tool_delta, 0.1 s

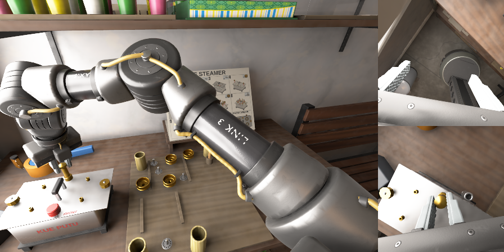R -377 373 381, -27 94 18, 56 0 83, 21. L -502 261 -56, 0 100 0, 76 0 65, 110. Base. Head -34 32. Camera 543, 0 52 85, 100 0 0

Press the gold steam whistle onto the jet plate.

R500500501500498500479 L502500500500500500500 B500500500
